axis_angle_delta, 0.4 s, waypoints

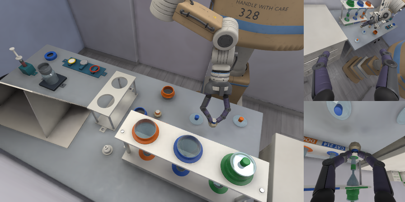R 468 -114 109, 54 13 -83, -23 97 1, 13, tips 0 -14 146, 0 15 146. L 272 339 358, 40 -68 -61, -63 -69 36, 126, tips 0 75 146, 0 -74 147. Base. Camera 859 -237 688, -57 -17 -80, -27 96 -2

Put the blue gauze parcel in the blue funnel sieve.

right position: -0.9 -14.5 1.5; rotation: -0.02 0.01 -1.00 20.2; gripper: 0.0; thumb: 0.0 0.4 -0.2; index: 0.0 -0.6 -0.2
left position: 0.0 0.0 0.0
base: 0.0 0.0 0.0
